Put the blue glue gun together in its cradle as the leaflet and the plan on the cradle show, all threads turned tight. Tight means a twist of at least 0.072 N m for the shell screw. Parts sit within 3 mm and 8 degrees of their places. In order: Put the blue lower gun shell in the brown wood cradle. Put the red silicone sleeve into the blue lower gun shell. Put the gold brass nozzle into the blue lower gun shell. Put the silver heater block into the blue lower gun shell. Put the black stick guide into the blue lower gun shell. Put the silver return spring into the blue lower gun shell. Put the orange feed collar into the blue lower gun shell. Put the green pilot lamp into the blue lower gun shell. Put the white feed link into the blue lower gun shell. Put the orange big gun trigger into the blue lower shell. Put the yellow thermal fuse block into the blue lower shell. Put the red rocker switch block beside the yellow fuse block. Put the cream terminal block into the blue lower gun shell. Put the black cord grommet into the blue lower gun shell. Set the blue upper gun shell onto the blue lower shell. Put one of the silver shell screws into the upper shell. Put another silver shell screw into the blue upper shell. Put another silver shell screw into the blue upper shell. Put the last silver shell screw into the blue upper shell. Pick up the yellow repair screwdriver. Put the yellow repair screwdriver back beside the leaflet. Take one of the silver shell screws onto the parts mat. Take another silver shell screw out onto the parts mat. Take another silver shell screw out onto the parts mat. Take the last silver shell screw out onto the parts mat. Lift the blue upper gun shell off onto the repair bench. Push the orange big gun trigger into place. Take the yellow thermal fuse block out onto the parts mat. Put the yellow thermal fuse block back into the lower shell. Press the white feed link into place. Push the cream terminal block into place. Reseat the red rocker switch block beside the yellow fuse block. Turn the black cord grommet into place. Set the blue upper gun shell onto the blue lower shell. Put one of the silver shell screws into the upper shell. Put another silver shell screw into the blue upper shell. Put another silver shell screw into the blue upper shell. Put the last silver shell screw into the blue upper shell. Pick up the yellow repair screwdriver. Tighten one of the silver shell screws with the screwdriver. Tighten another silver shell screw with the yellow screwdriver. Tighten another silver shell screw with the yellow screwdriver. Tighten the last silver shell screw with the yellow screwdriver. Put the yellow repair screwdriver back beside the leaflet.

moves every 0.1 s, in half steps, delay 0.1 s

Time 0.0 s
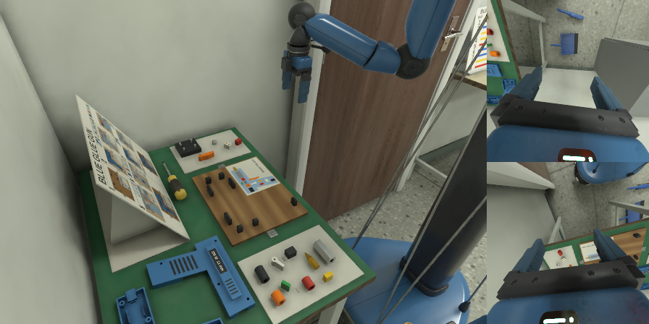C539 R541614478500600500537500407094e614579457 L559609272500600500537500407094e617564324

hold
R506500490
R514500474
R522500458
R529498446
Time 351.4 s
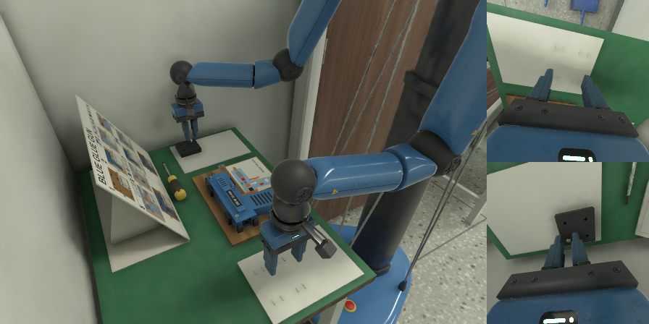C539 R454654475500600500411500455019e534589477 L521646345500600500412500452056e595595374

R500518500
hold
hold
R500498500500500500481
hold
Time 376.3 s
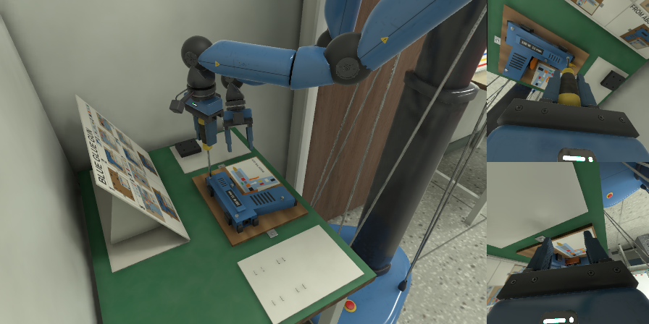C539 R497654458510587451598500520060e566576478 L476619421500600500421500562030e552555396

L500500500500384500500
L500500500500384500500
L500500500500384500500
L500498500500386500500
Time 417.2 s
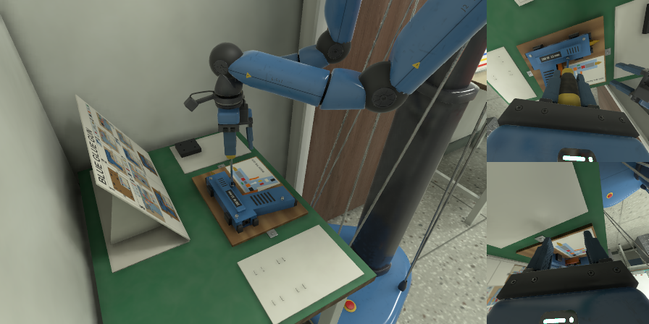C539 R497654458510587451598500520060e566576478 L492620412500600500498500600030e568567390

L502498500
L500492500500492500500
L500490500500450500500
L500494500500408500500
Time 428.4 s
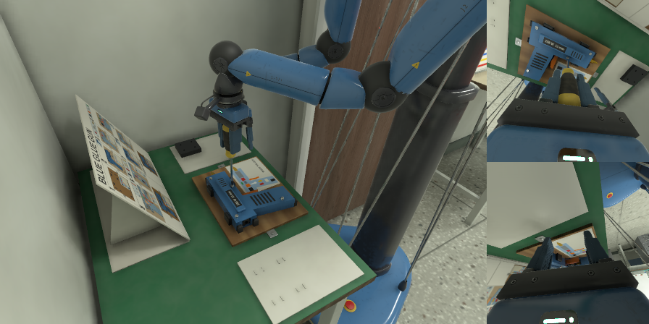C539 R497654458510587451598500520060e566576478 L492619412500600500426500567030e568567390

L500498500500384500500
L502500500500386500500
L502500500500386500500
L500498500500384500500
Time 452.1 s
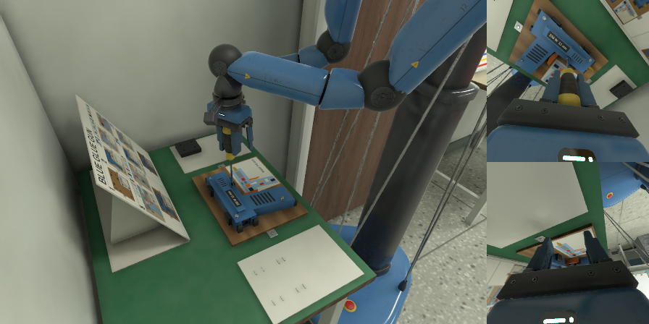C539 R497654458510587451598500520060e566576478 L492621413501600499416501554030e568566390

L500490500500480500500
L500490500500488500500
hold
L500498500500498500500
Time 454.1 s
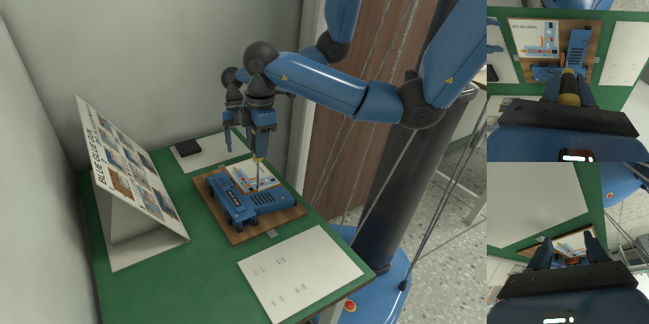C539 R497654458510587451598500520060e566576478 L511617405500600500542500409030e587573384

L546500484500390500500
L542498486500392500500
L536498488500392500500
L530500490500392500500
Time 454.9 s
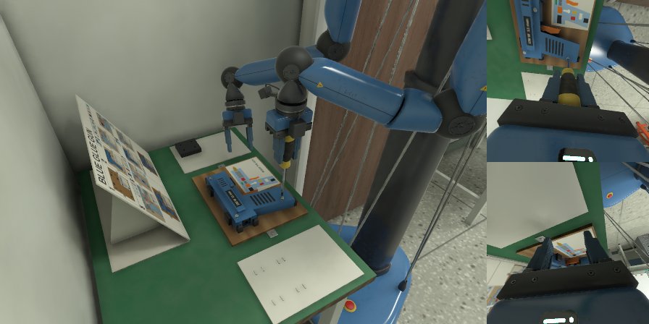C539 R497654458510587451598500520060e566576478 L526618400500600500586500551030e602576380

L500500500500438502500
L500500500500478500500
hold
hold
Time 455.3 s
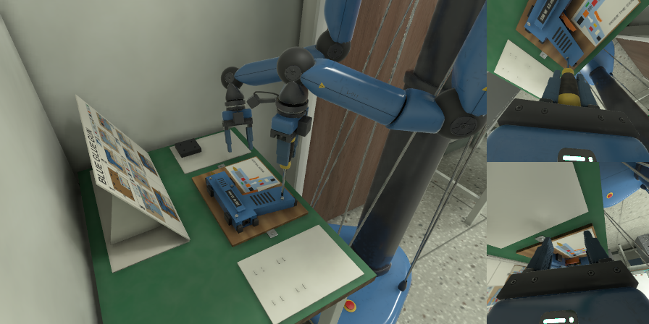C539 R497654458510587451598500520060e566576478 L527619400500600500552500586030e602576379

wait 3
L500500500
L500504498
L500510498
L502512498500506500500
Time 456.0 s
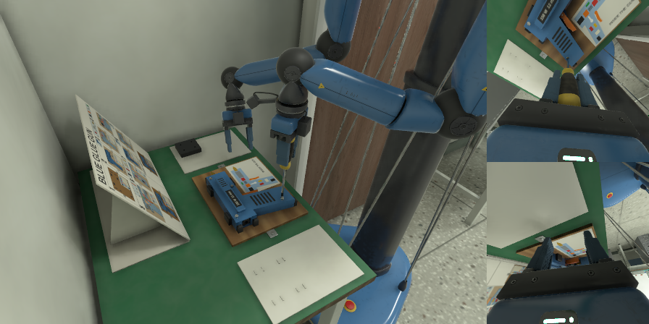C539 R497654458510587451598500520060e566576478 L526619400500600500552500585030e602576379

L500508500500548500500
L500508500500592500500
L500508500500610500500
L500508500500614500500
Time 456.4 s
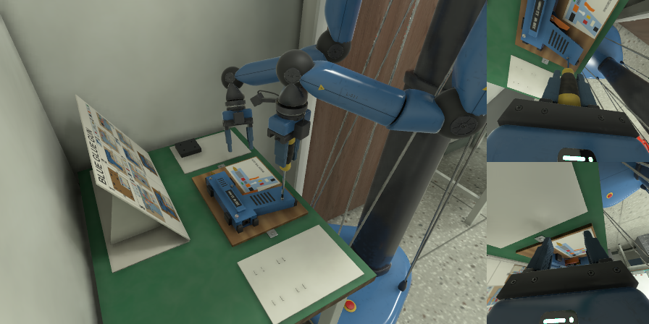C539 R498654458510587451598500520060e566576478 L526620399500600500579500562030e602576379

L500508500500616500500
L500508500500616500500
L500508500500614500500
L500508500500614500500
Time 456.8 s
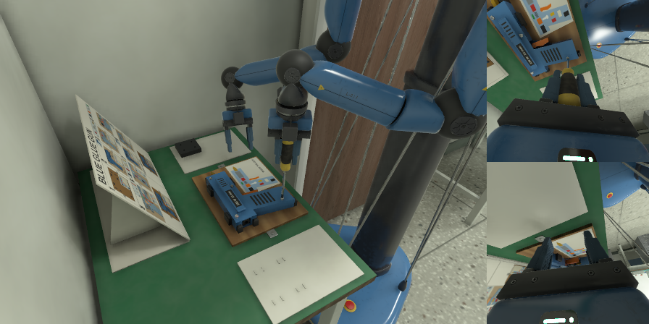C539 R497654458510587451598500520060e566576478 L526620400500600499598500480030e602576379

L500508500500616500500
L500508500500616500500
L500508500500616500500
L500508500500614500500
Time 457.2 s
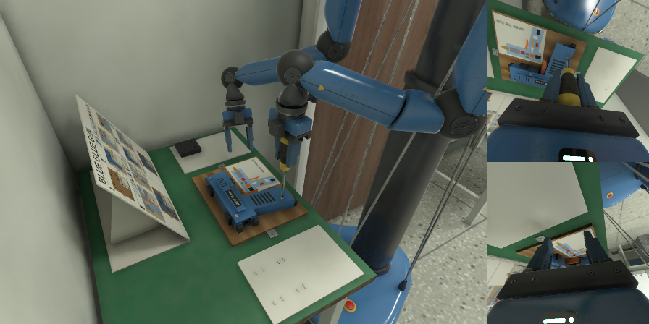C539 R497654458510587451598500520060e566576478 L526620400500600499547500412030e602576379

L500508500500614500500
L500508500500616500500
L500508500500616500500
L500508500500616500500
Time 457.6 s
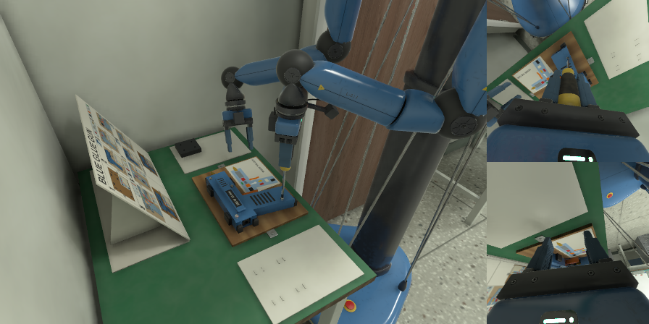C539 R497654458510587451598500520060e566576478 L527620400500600499463499407030e602576379

L500508500500614500500
L500508500500616500500
L500508500500616500500
L500508498500614500500
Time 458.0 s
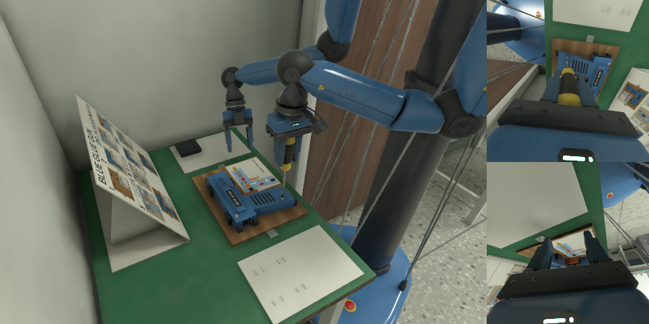C539 R497654458510587451598500520060e566576478 L527620400500600499405500469030e602576379

L500508498502616500500
L500508500500616500500
L500508500500614500500
L500508500500614500500
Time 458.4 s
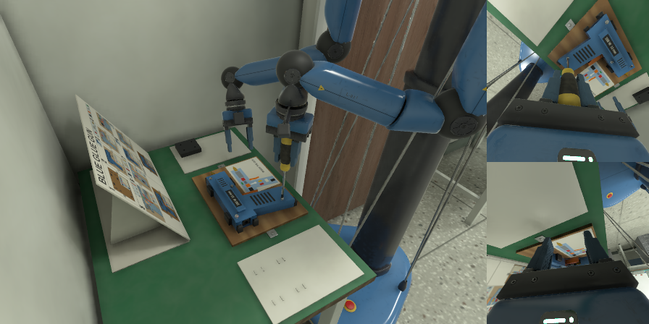C539 R497654458510587451598500520060e566576478 L527620399500600500416500554030e602576379

L502508500500616500500
L502508500500608500500
L500508498502566500500
L500508498502524500500
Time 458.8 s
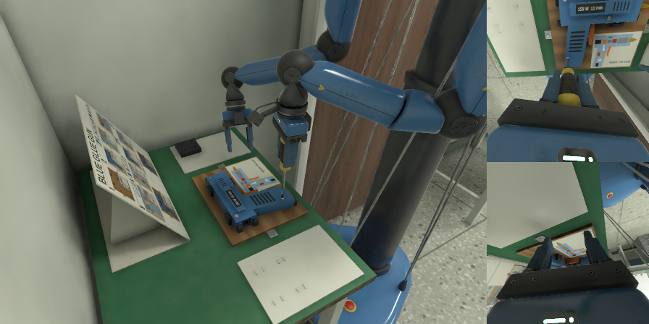C539 R497654458510587451598500520060e566576478 L527620400500600499485501599030e603576379

hold
hold
L500500500
L500494500500492500500
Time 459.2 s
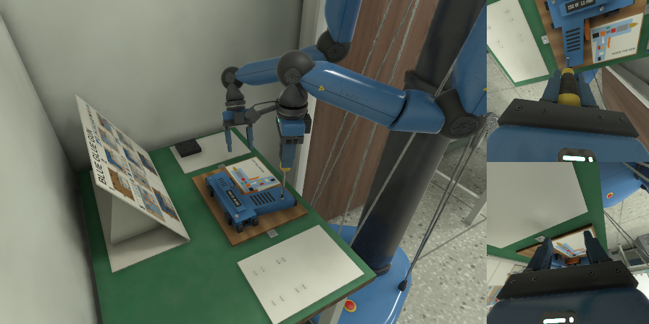C539 R497654458510587451598500520060e566576478 L527620399500600500495500600030e603576379

L500492500500450500500
L502496500500406500500
L502498500500390500500
L500500502500386500500
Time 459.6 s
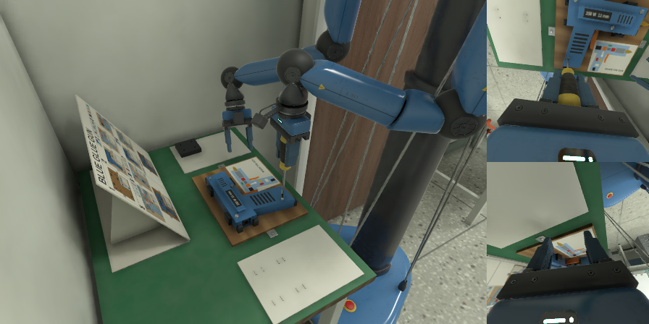C539 R497654458510587451598500520060e566576478 L527619399500600500449500586030e603576379

L500500502500384500500
L500500500500384500500
L500498500500386500500
L500498500500386500500
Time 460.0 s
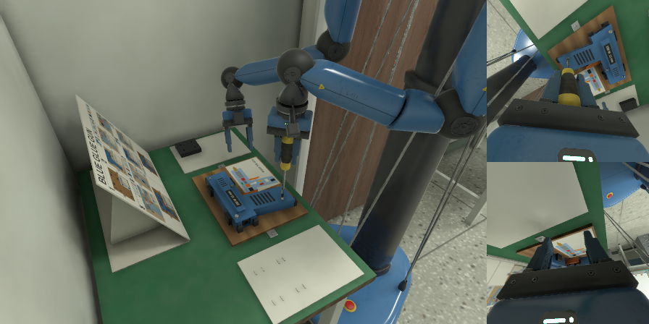C539 R497654458510587451598500520060e566576478 L527619399500600500401500515030e603576379

L500498500500384500500
L500500500502384500500
L500500500502384500500
L500500500500386500500
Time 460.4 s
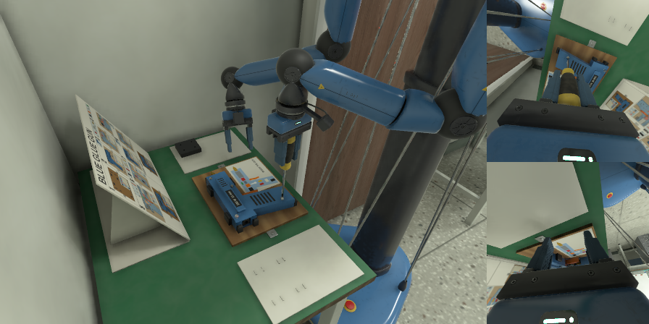C539 R497654458510587451598500520060e566576478 L526619399500600500426500433030e602576379

L500500500500386500500
L500498500500384500500
L500498500500384500500
L500500500500386500500
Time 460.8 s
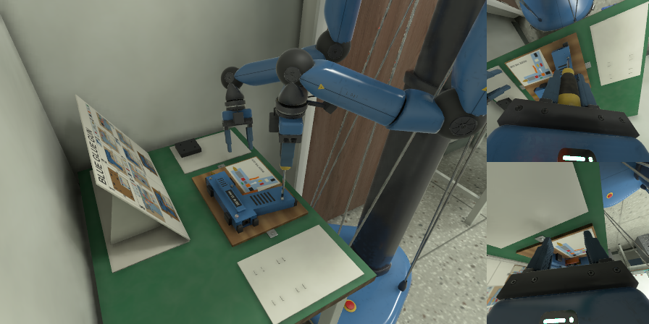C539 R497654458510587451598500520060e566576478 L526619399500600500506500400030e602576379

L500500500500384500500
L500498500500384500500
L500498500500384502500
L500500500500386502500
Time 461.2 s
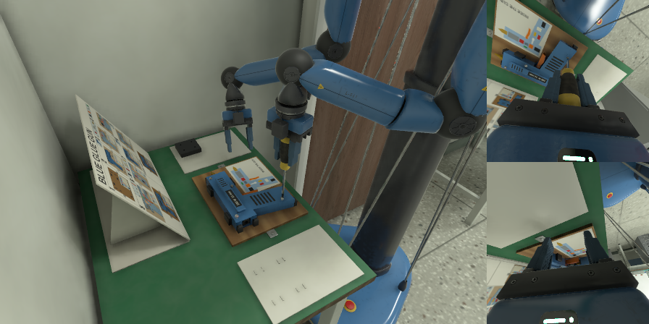C539 R497654458510587451598500520060e566576478 L526619399500600500581500441030e602576379

L502500500502386500500
L502500500502392500500
L500506500500434500500
L500512500500486500500
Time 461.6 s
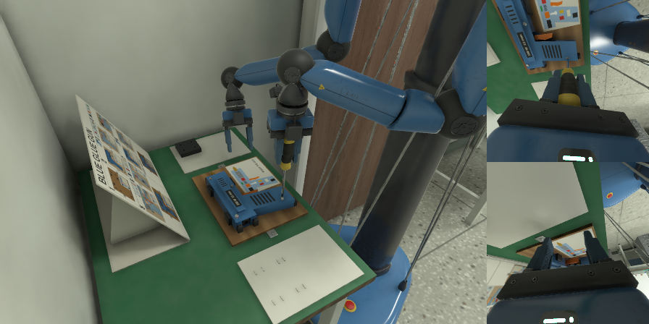C539 R497654458510587451598500520060e566576478 L526619399500600500598500518030e603576379

L500508500500546500500
L500506500500592500500
L500506500500612500500
L500506500500618500500
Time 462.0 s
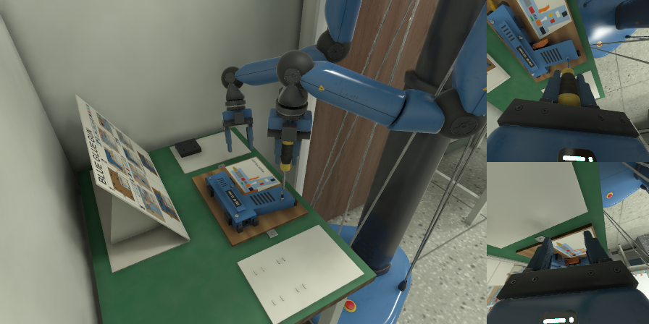C539 R497654458510587451598500520060e566576478 L526620399500600500597500476030e602576379

L500506500500618500500
L500506500500618500500
L500506500500618500500
L500506500500618500500
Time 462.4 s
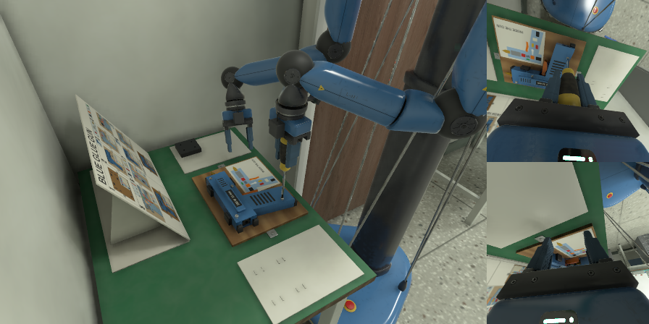C539 R497654458510587451598500520060e566576478 L526620400500600500542500409030e602576379

L500506500500618500500
L500506500500618500500
L500506500500618500500
L500506500500618500500
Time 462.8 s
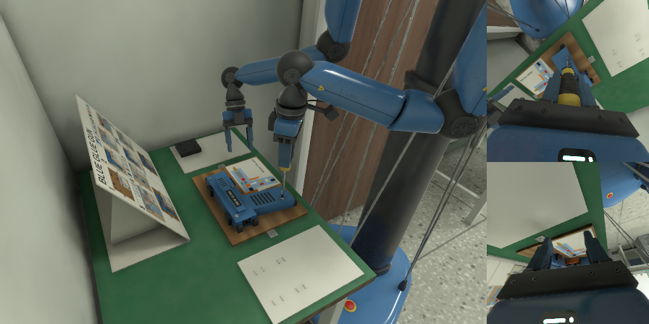C539 R497654458510587451598500520060e566576478 L527620400500600500456500410030e602576379

L500506500500618500500
L500506500500618500500
L500506500500618500500
L500506500500618500500
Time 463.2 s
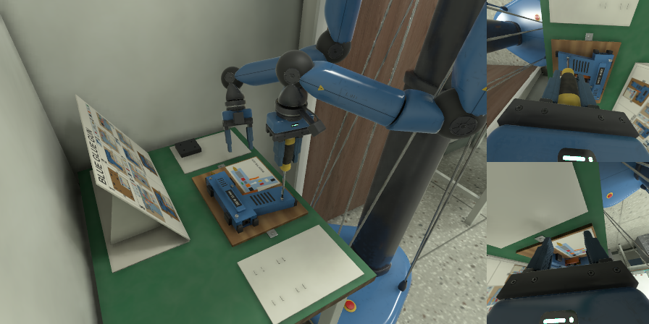C539 R497654458510587451598500520060e566576478 L527620400500600500403500477030e602576379

L502506500500618500500
L502506500500618500500
L500506498500618500500
L500506498500618500500
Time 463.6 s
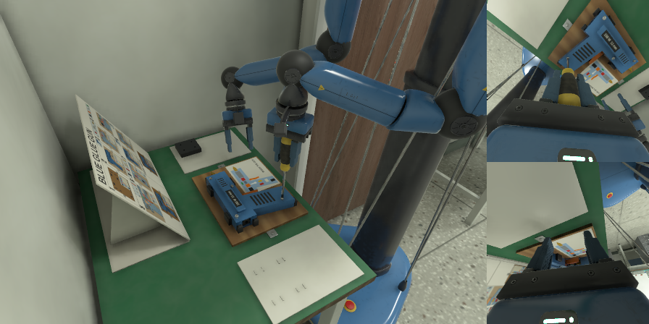C539 R497654458510587451598500520060e566576478 L527620400500600499421500561030e603576379

L500506500500618500500
L500506500500610500500
L500506500500570500500
hold
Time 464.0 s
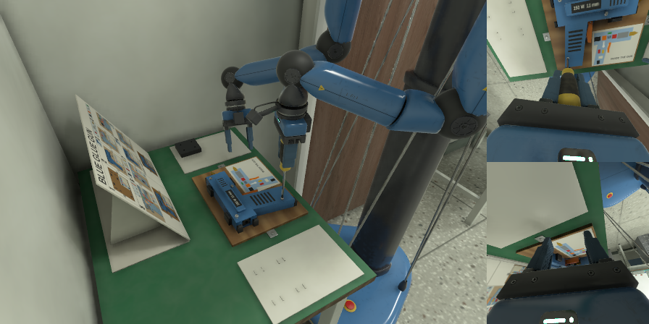C539 R497654458510587451598500520060e566576478 L527620399500600499490500599030e603576379

hold
hold
L500498498
L500492498502494500500
L500492500502452500500
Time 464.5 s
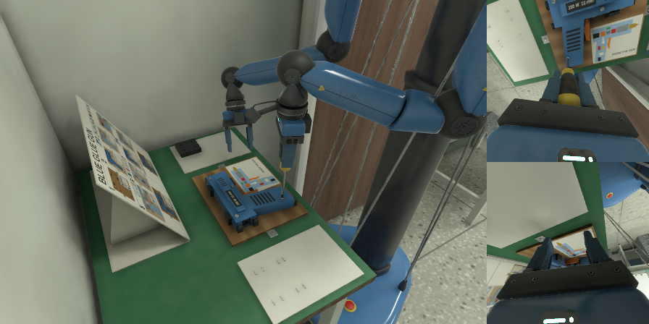C539 R497654458510587451598500520060e566576478 L527620399500600500494500600030e603576379

L500496502500408500500
L502498502500390500500
L502498500500386500500
L500500500500384500500
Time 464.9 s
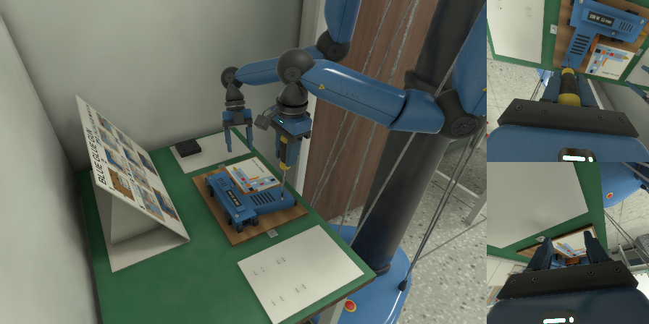C539 R497654458510587451598500520060e566576478 L527619400499600500440500580030e603576379

L500500500500384500500
L500500500500386500500
L500500500502386500500
L500498500502384500500
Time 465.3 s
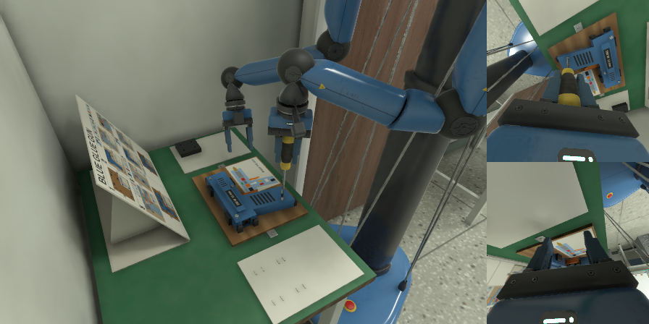C539 R497654458510587451598500520060e566576478 L527619399499600500400499504030e603576379

L500498500500384500500
L500500500500386500500
L500500500500386500500
L500500500502384500500
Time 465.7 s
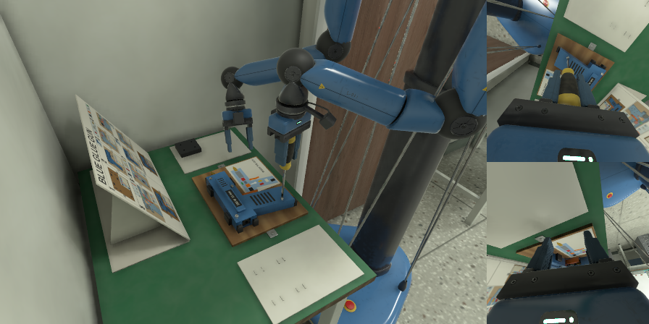C539 R497654458510587451598500520060e566576478 L526619399499600500434499425030e603576379

L500498500502384500500
L500498500500384500500
L500498500500384500500
L500500500502384500500
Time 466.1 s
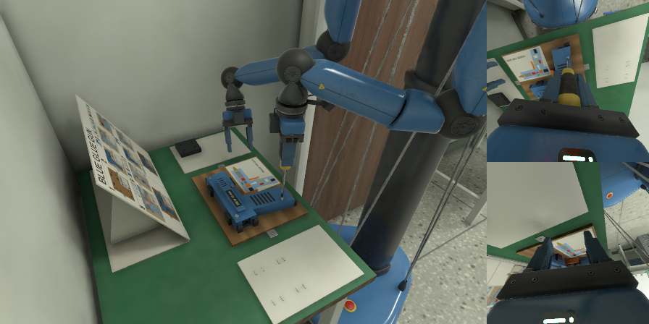C539 R497654458510587451598500520060e566576478 L526619399500600500517500401030e602576379

L500500500502386500500
L502500500500386500500
L502498500500384500500
L500498500500384500500
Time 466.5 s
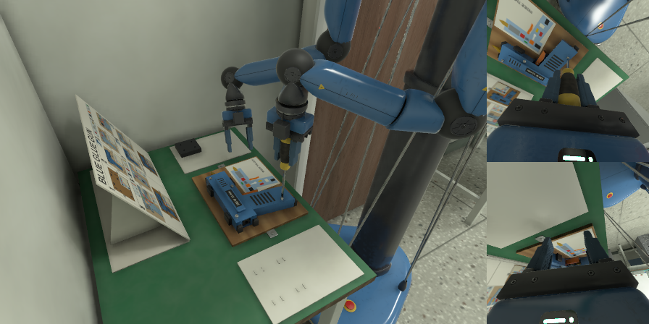C539 R497654458510587451598500520060e566576478 L526619399500600500587500450030e603576379

L500500500500392500500
L500508500500434500500
L500514500500486500500
L500508500500546500500
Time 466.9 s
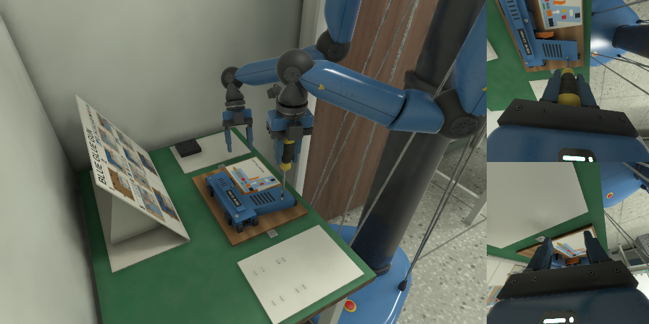C539 R497654458510587451598500520060e566576478 L526620399500600500598500521030e603576379

L500506500500594500500
L500506500500612500500
L500506500500616500500
L500506500500618500500
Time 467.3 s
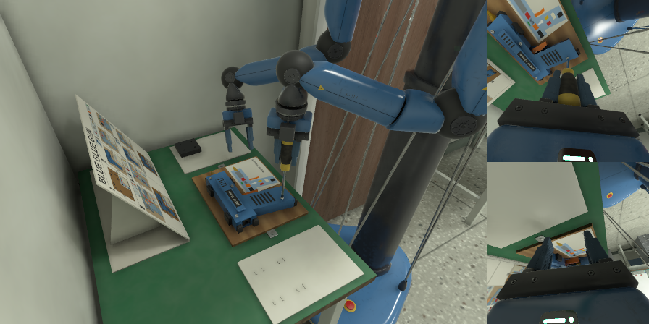C539 R497654458510587451598500520060e566576478 L526620400500600500594500465030e602576379

L500506500500618500500
L500506500500618500500
L500506500500618500500
L500506500500618500500
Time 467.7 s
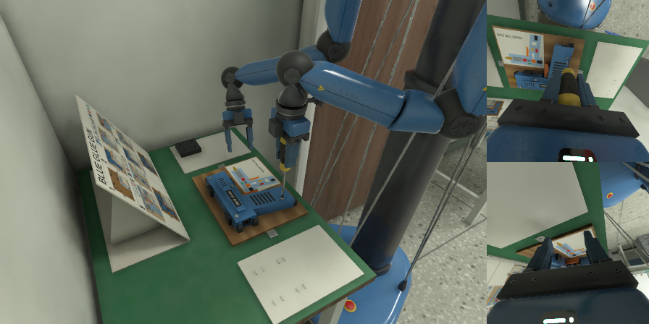C539 R497654458510587451598500520060e566576478 L526620400500600500532500405030e602576379

L500506500500618500500
L500506500500618500500
L500506500500618500500
L500506500500618500500
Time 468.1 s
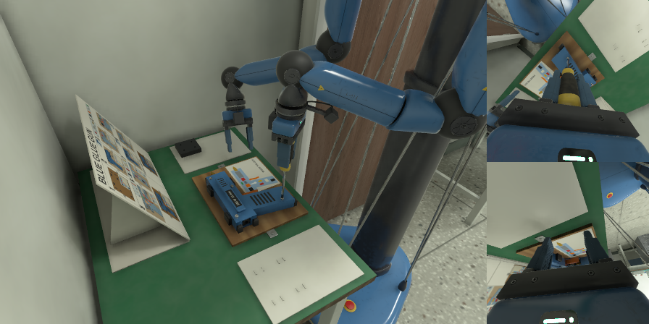C539 R497654458510587451598500520060e566576478 L526620400500600500447500415030e602576379

L502506500500618500500
L502506500500618500500
L500506500500618500500
L500506500500618500500
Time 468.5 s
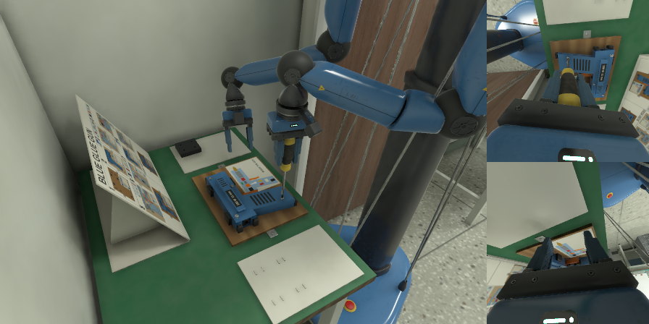C539 R497654458510587451598500520060e566576478 L527620400500600499401499488030e603576379

L500504500500618500500
L500504500500618500500
L500504498500618500500
L500504498500618500500
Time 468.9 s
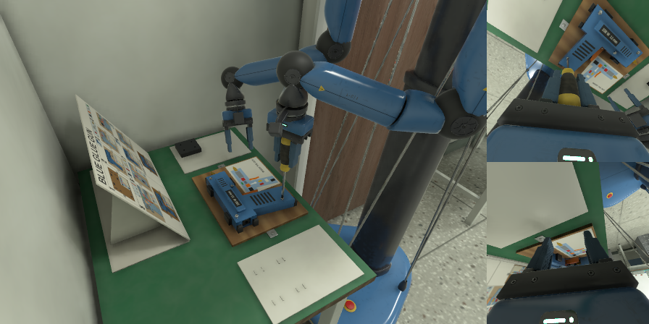C539 R497654458510587451598500520060e566576478 L527621400500600499428500570030e603576379

L500504500500608500500
L500504500500566500500
L500504500500524500500
hold
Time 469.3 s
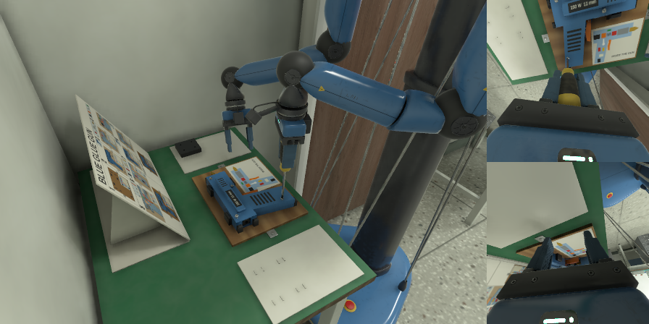C539 R497654458510587451598500520060e566576478 L527621399500600500492500600030e603576379

hold
L500496500
L500490500500494500500
L500490500500452500500
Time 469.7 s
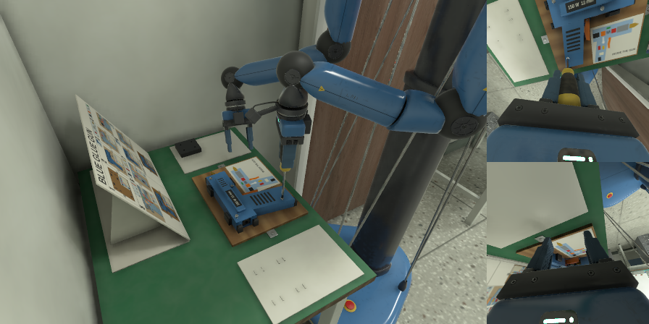C539 R497654458510587451598500520060e566576478 L527620399500600500495500600030e603576379

L500496500500408500500
L500500500500388500500
L500500500500384500500
L500498500500386500500
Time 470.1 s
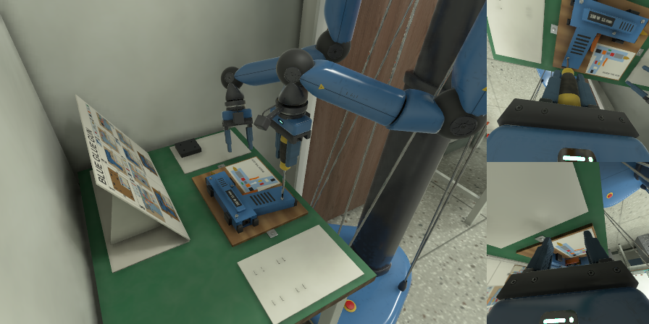C539 R497654458510587451598500520060e566576478 L527619399500600500440500580030e602576379

L500498500500384500500
L500498500500384500500
L500500500500386500500
L500500500500386502500
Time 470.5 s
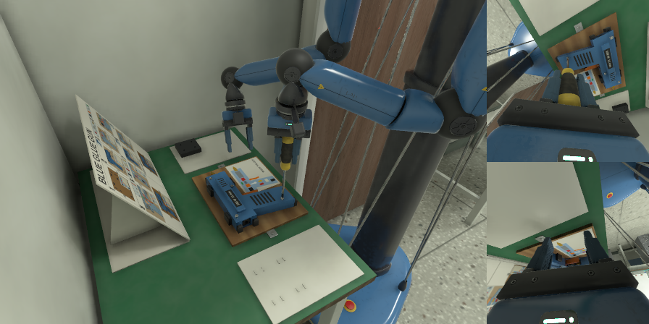C539 R497654458510587451598500520060e566576478 L527619399500600500400500504030e602576379

L500500500500384502500
L502498500502384500500
L502498500502384500500
L500500500500384500500
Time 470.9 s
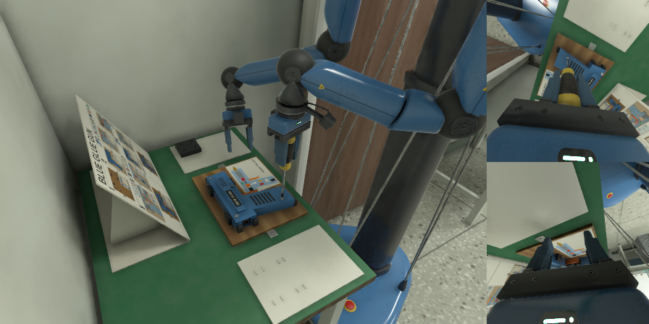C539 R497654458510587451598500520060e566576478 L527619399500600500434500425030e603576379

L500500500500384500500
L500500500502386500500
L500498500502386500500
L500498500500384500500
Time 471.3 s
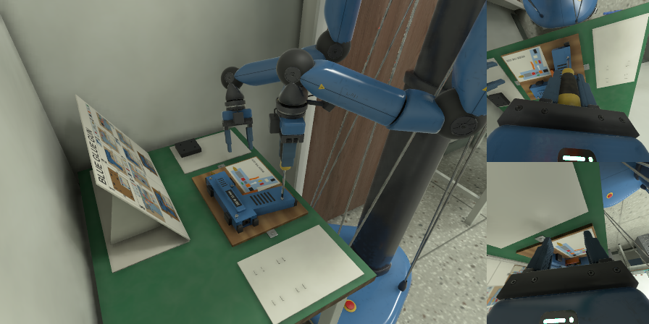C539 R497654458510587451598500520060e566576478 L526619399500600500516500401030e603576379

L500500500500384500500
L500500500500384500500
L500498500500384500500
L500498500500386500500
